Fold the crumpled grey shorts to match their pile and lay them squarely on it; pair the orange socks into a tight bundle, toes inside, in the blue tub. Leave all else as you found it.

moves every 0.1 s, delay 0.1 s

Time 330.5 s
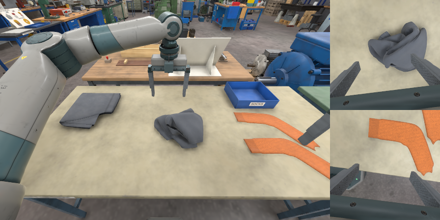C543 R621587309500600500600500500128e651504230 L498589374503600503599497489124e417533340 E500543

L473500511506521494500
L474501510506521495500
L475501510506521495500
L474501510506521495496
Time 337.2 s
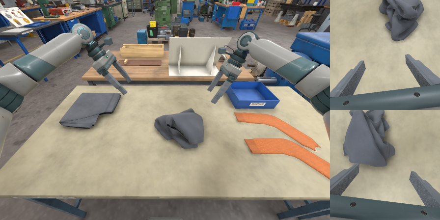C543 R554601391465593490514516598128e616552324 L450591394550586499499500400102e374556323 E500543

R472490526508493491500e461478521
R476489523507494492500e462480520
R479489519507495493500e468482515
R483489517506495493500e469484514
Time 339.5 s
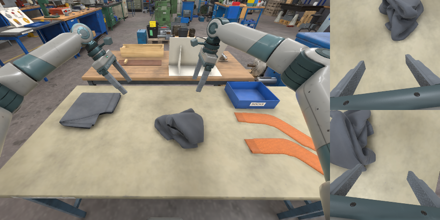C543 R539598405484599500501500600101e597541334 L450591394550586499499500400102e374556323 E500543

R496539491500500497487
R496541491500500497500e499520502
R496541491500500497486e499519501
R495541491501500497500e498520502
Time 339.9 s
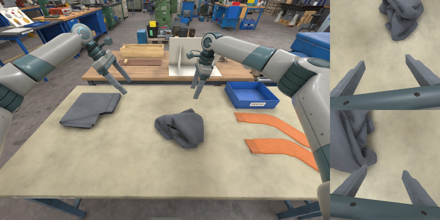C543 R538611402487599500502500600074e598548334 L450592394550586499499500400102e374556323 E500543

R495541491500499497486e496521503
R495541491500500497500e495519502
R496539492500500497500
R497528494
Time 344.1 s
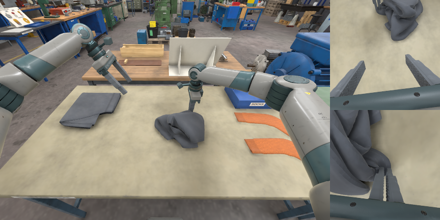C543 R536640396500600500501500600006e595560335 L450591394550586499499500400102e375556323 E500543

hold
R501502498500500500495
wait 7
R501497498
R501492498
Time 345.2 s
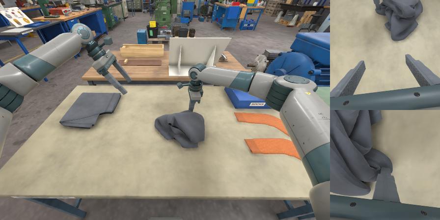C543 R536639395500600500501500600000e595560335 L450591394550586499499500400102e374556323 E500543

R501488499
R501485500500500500523
R501485501
R501486501501500500538e497491502
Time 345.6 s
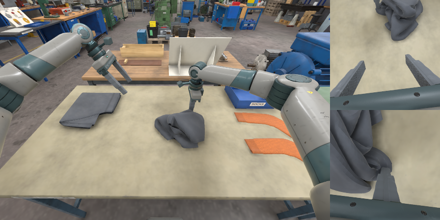C543 R536636395500600500501500600022e596558335 L450591394550586499499500400102e374556323 E500543

R501488503
R500489504500500500523
R500491505
R500492505
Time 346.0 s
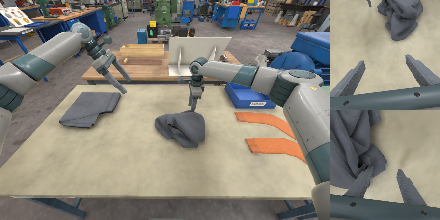C543 R536632397500600500501500600070e595555335 L450590394550586499499500400102e374555323 E500543

R500495504
hold
hold
R501499499
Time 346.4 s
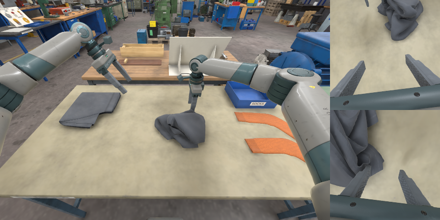C543 R536631398500600500501500600070e594554335 L450590394550586499499500400102e374555323 E500543

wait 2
R500505496497500500495
R499511494493500500490
R498515492489500500500
R498514493489500500500
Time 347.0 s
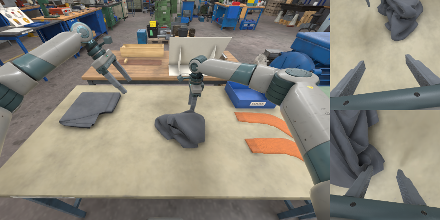C543 R536633397500600495501505600060e591556336 L450590394550586499499500400102e374555323 E500543

R498513494492500500500
R500511496
R500509497498500500500
R500508498
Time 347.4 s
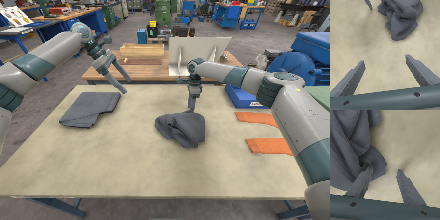C543 R536637396500599487501513599060e588559337 L450590394550586499499500400102e374555323 E500543

R500507499
R501506499
hold
hold
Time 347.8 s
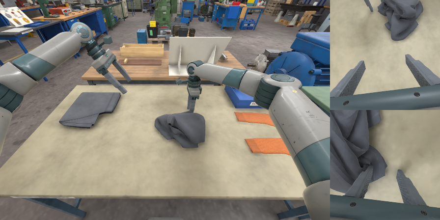C543 R535639396500599486501514599060e587560338 L450590394550586499499500400102e374555323 E500543

hold
R501502497500500500495
R501501496500500500488
R501500494
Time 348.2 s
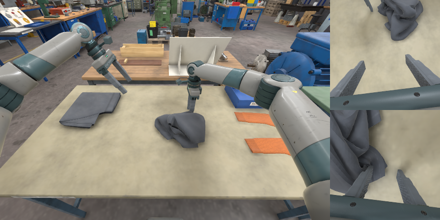C543 R536639396500599487501513599048e588560338 L450590394550586499499500400102e375555323 E500543

R501500493499500500492
R501500492
R501500493500500500493
R500500494
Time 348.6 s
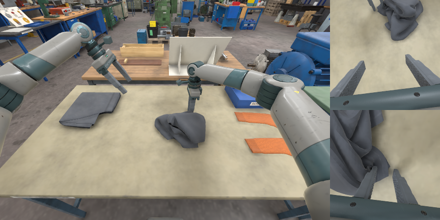C543 R536639394500599486501514599033e589560337 L450590394550586499499500400102e374555323 E500543

R500500494500500500493
R501501494
R501501494500500500492
R501501493
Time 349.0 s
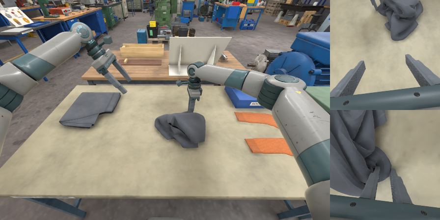C543 R535639392500599486501514599019e590560337 L450590394550586499499500400102e374555323 E500543

R501501493500500500492
R501502493
R501502494500500500494
R501502494
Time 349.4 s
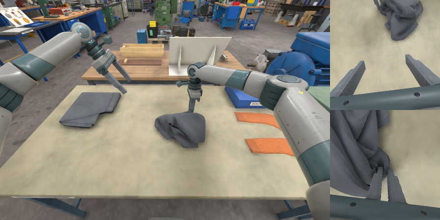C543 R536639391500599486501514599006e591560336 L450590394550586499499500400102e375555323 E500543

R500503493e501500499
hold
hold
R501503497500500500490
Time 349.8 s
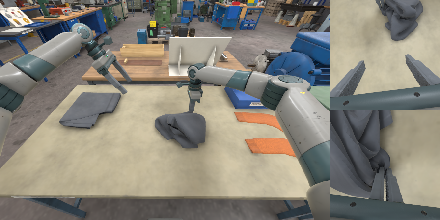C543 R535640389500599486501514599006e592560336 L450591394550586499499500400102e374556323 E500543

hold
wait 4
R501497501501500500500
R501490503503500500500
R502484505504500500500
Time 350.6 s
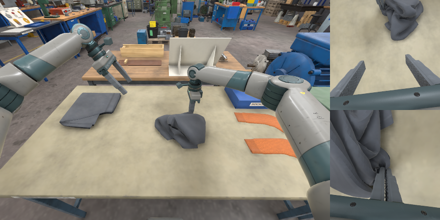C543 R535639390500599487501513599003e592560336 L450591394550586499499500400102e374556323 E500543

R502478506505500500500
R503475507504500500500
R503472506504500501500
R503470506503500502500
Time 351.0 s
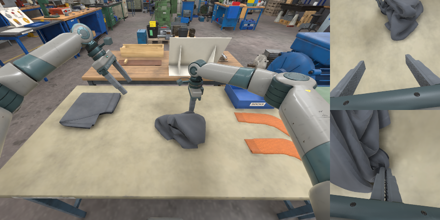C543 R536632392500600492501508600003e594556335 L450591394550586499499500400102e374556323 E500543

R503468505503500503500
R504465505502500504500e506483497
R506463504502501504500
R507460504502501504500
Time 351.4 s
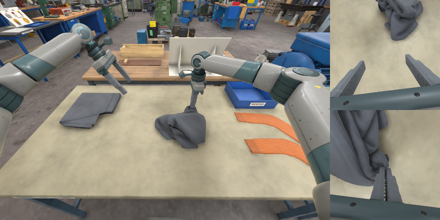C543 R537623394497600494501506600003e597551334 L450591394550586499499500400102e374556323 E500543

R508458504502500504500
R510456504502500505500
R512454504502500505500
R513451503502500505500
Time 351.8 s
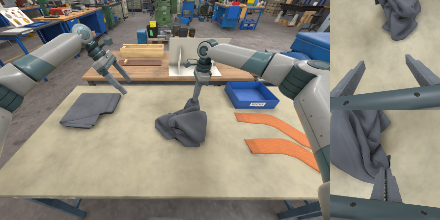C543 R540610395492600496501504600003e601545332 L450591394550586499499500400102e374556323 E500543

R514449503502500504500e507477494
R516446503502500504500e506475494
R516445502502500504500e505475494
R517442502502500504500e504476494
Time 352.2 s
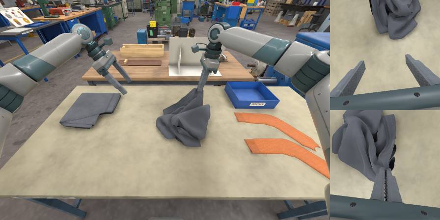C543 R544594397487599499501502600003e604537330 L450591394550586499499500400102e374556323 E500543

R517443502502500504500e503477494
R513458501501500503500e500483496
R508476499
R503490499
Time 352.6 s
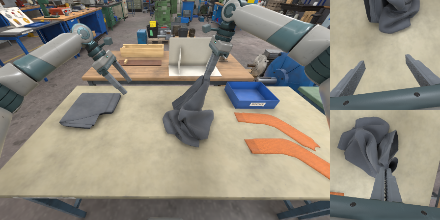C543 R549577398483599500501500600003e606531328 L450591394550586499499500400102e374556323 E500543

hold
R500498499
hold
hold
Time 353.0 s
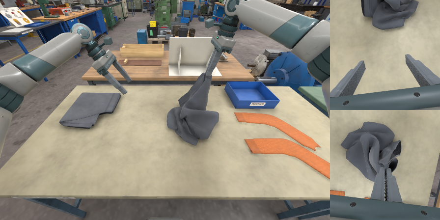C543 R549577398483599500501500600003e606530327 L450591394550586499499500400102e374556323 E500543

hold
hold
hold
hold
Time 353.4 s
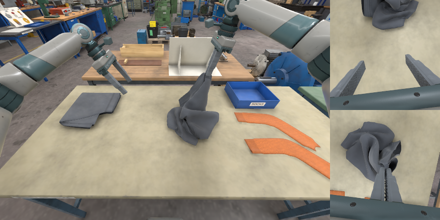C543 R549577398483599500501500600003e606530327 L450591394550586499499500400102e374556323 E500543

hold
hold
hold
hold
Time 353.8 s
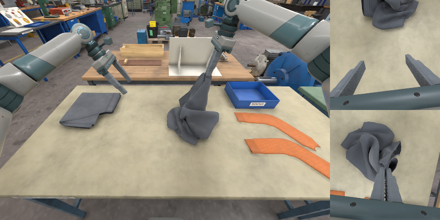C543 R549577398483599500501500600003e606530327 L450591394550586499499500400102e374556323 E500543

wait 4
R496482493500500502500 L499495496500500498500
R492465487500500504500 L498491493500500496500
R489451482500500505500 L496487490500500495500
R487446479500500505500 L496486489500500494500
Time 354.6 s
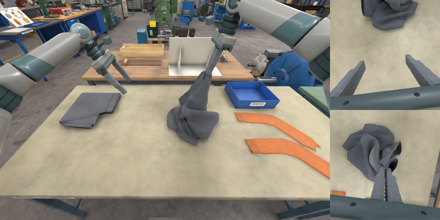C543 R548571395481598500501500600003e606527326 L449590393552585499499500400102e372556322 E500543

R487445479500500505500e496476495 L496485489500500494500
R487446480500500505500e495474494 L496486489500500494500
R488446481500500506500 L496486489500500494500
R488447480500500506500 L496485488500500494500
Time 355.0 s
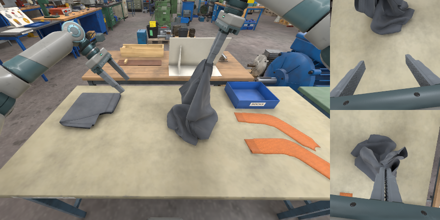C543 R543552389475597500501500600003e606520324 L448585389558581499499500400102e369557319 E500543

R489447480500500506500 L497484488500500494500
R489447480500500505500 L497484487500500493500
R490447481500500505500 L497485487500500493500
R490448481500500506500e489477496 L497484488500501493500e491500492
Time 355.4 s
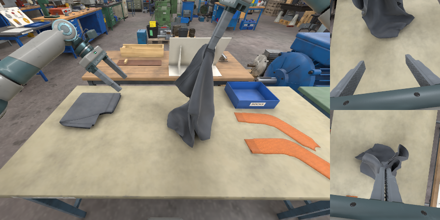C543 R540537384470595501501500600003e604513322 L447581386563577500499500400102e365558316 E500543

R490449481500500506500e490477494 L497484488500501494500
R490449482500500507500e490478494 L497483487500500494500
R490449482500500508500e490477492 L497483487500500494500
R491449482500500509500e491473489 L496483486500500494500
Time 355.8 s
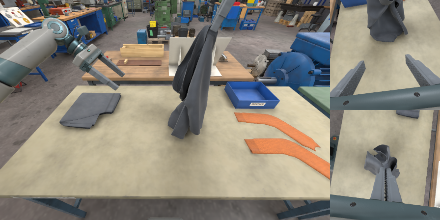C543 R537521378464593501501500600003e602505320 L446576383569573499499500400102e361557312 E500543

R491450482500500509500e491473488 L497483486500500494500
R491450482500500508500e490476490 L497482486500500494500
R491450482500500508500e487479493 L497482486500500494500
R491450483500500508500e486481493 L497482486500500494500
